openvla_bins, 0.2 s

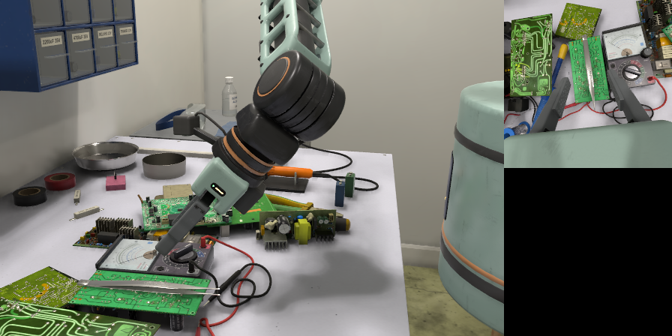R -98 83 635, -65 69 32, 14 -31 94, 57. Camera 388, 0 -95 -31

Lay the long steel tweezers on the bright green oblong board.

129 127 128 128 128 128 226
